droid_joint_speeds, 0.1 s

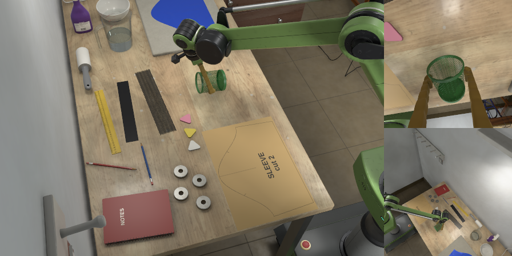R joints 43 41 115 -11 102 -45, 588 -576 58, -30 0 -95, 1 -100 -1, 82. Torso joints 185. Camera 931 426 1163, -16 -58 -80, -96 27 0

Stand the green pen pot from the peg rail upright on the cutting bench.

[0.13, -0.27, 0.04, 0.45, -0.45, -0.09, 0.24, 0.000]
